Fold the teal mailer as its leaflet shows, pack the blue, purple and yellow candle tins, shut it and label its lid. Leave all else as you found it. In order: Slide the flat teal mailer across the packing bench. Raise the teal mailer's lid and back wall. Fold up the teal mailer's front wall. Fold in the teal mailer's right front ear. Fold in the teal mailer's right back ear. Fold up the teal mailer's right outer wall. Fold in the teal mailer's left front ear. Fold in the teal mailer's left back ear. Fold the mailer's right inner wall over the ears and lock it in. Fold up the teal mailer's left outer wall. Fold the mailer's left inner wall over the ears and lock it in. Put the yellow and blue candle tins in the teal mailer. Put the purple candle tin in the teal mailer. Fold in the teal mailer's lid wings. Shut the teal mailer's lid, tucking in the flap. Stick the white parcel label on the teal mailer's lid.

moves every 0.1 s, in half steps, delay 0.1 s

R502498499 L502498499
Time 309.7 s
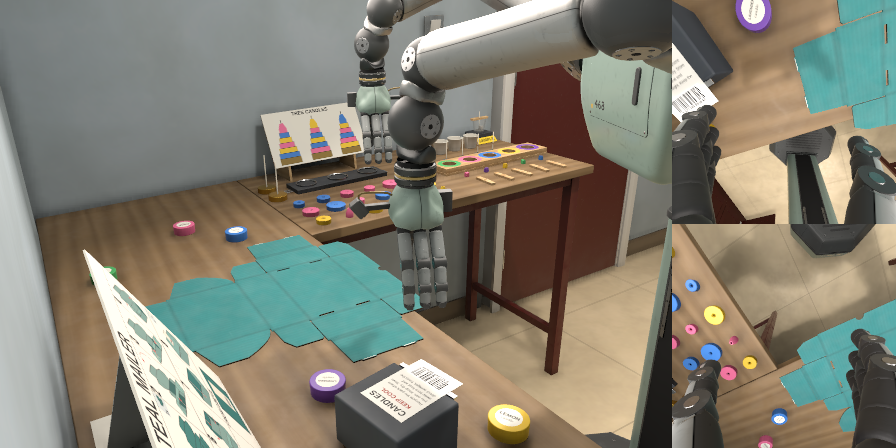C521 R518584583500600500507500400126t500425645i523574647m500574647r477574647e579490621 L525600451500600500492500600126t500576645i523426647m500426647r477426647e573505399

R502494499 L502494499
R504482498e496484495 L502482499e497486504
R504466498e496468495 L504466498e497470504
R504452498e496458495 L504452500e499458503
R504448500e497456495 L504448500e499456503
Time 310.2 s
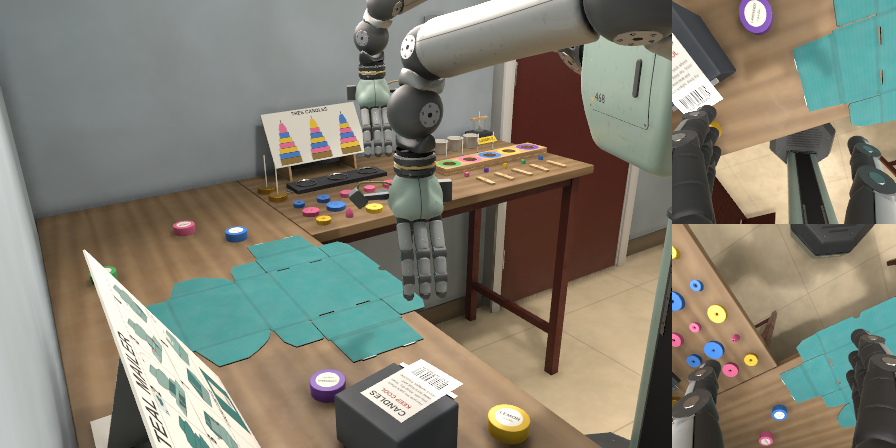C521 R518578583500600500507500400126t500425645i523574647m500574647r477574647e579484621 L525593451500600500492500600126t500576645i523426647m500426647r477426647e573499399

R502452499e496458495 L502454499e497460504
R502456499e494458496 L502458499e497460504
R502458499e494458496 L502458499e497460504
R502458499e496458495 L502458499e497460504
R502458499e496460495 L502458499e497462504
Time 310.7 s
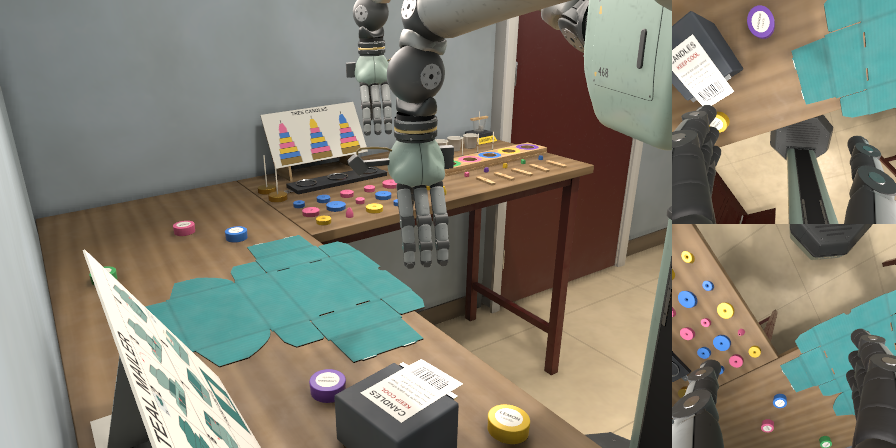C521 R518566583500600500507500400126t500425645i523574647m500574647r477574647e579473621 L525581451500600500492500600126t500576645i523426647m500426647r477426647e573487399

R504460498e494462496 L502460499e497462504
R504466498e492464497 L502468499e495466503
R502478499e492474497 L502480499e495476503
hold
R503500501
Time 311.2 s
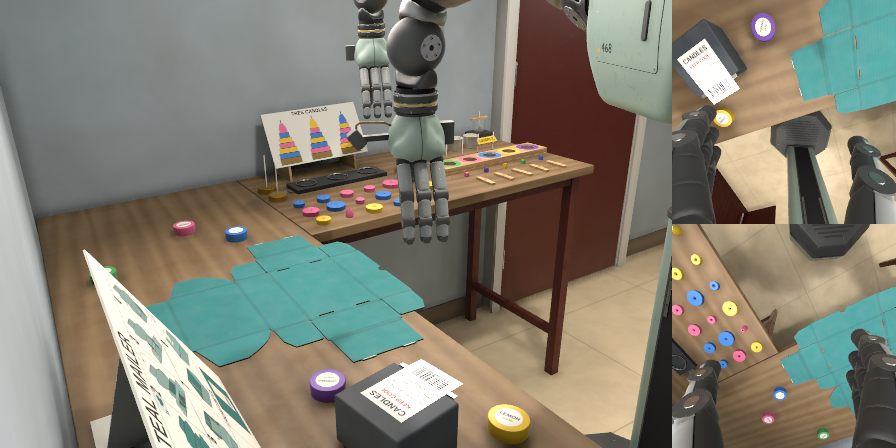C521 R518559583500600500507500400126t500425645i523574647m500574647r477574647e579465621 L525574451500600500492500600126t500576645i523426647m500426647r477426647e573480399

hold
hold
R504496498
B500498502
B501491507
B503480515
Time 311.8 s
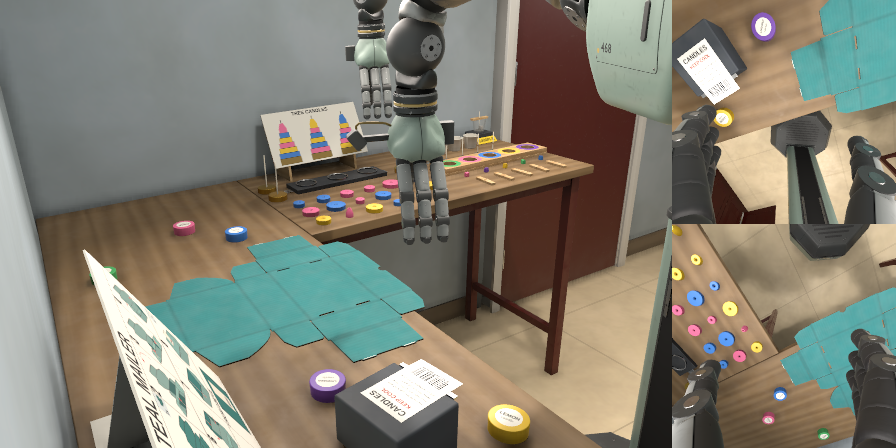C521 R517559583500600500508500400126t500425645i523574647m500574647r477574647e578465622 L525574450500600500492500600126t500576645i523426647m500426647r477426647e574480400

B506469522
B508459529
B509452535
L501498506 B510446540
B511442543
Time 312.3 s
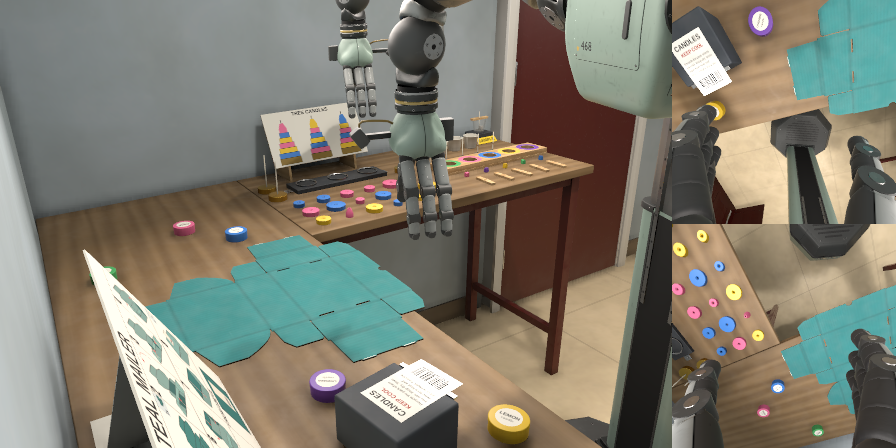C521 R504559589500600500518500402126t500425645i523574647m500574647r477574647e559465634 L526574458500600500482500598126t500576645i523426647m500426647r477426647e580480414

B512438546
B513436548
B513437547
B511441544
B510444541
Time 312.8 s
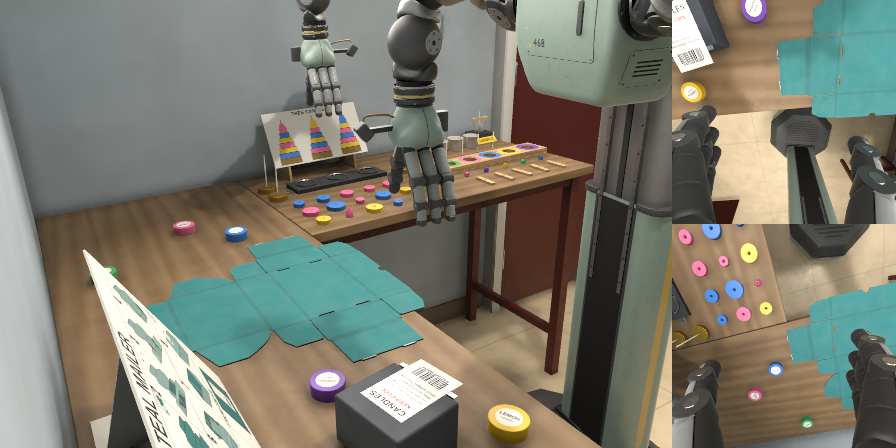C521 R482559595500600500534500406126t500425645i523574647m500574647r477574647e528465648 L526574469500600500465500594126t500576645i523426647m500426647r477426647e587480435

B509450537
B508457532
B506466526
B504476518
B503486510
